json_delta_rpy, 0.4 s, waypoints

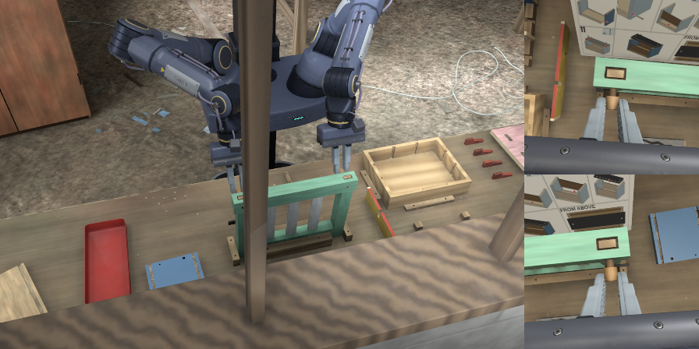R 563 -238 226, 38 -2 -93, -3 -100 0, 14. L 571 32 231, 35 -1 -94, -1 -100 1, 14. Base. Camera 1387 -418 1143, -67 20 -72, 27 96 1

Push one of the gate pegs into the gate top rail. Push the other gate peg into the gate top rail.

{"right": {"position": {"x": 11.8, "y": -0.3, "z": -1.2}, "rotation": {"roll": 0.0, "pitch": 0.1, "yaw": 0.0}, "grip": 0.00}, "left": {"position": {"x": 10.9, "y": -0.1, "z": -1.0}, "grip": 0.00}, "base": {"forward": 0.1, "left": -0.1, "turn_left": 0.0}}
